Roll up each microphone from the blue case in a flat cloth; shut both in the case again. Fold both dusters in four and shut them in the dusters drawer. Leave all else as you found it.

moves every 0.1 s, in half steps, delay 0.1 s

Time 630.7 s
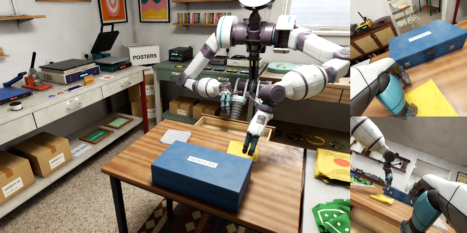C525 R574645573491568427470428437062t521517653i530599654m506600655e517640722 L581646481489597522540484591062t521483653i530401654m505401655e705567534

R406476449529502492500e425442437 L496500513493500495500
R406476449528502490500e428436438 L494500514492500497500
R408480448530502489500e432436438 L497504513492498497500
R406484449530502493500e440436441 L497504513492498497500
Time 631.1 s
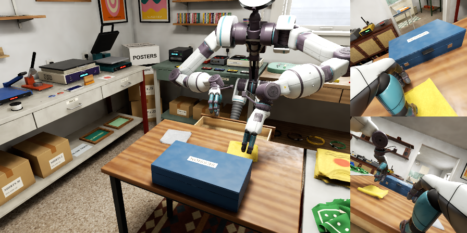C525 R556641563495582442465445425062t521517653i530599654m506600655e502629709 L580646483491598517539488591062t521483653i530401654m505401655e704567534

R407490451531502495500e447438444 L497504513493500495500
R406498454530500498500e454440450 L497506513493500495500
R406504457530500498500e461444450 L496506513494498497500
R404508457530498501500 L497508513492498497500
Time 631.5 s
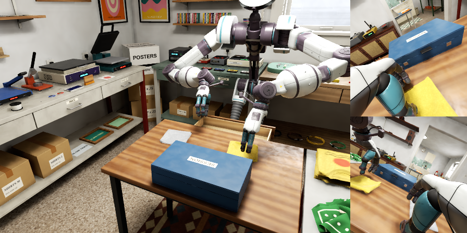C525 R537640554497592461462463415062t521517653i530599654m506600655e491617698 L580647485494599511538492592062t521483653i530401654m505401655e703567534

R406510456530498501500 L497508513492498497500e495496498
R407512456530498501500 L497508513493500495500e492496497
R411516454527498500500 L496508513493500495500e490500498
R418526450524498499500 L497512511494498497500
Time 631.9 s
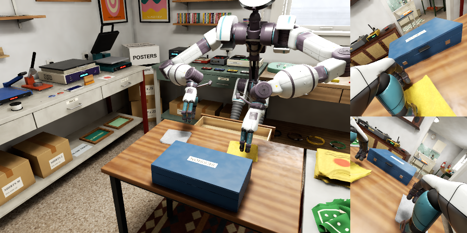C525 R518643546498598481464481409062t521517653i530599654m506600655e486608688 L579649488496600506537496593062t521483653i530401654m505401655e702567534

R425534446520498499500 L497516513494498497500
R441540447515498499500 L499518512494498497500
R450540451511498499500 L498516510494498497500
R468532465506498499500 L499512507
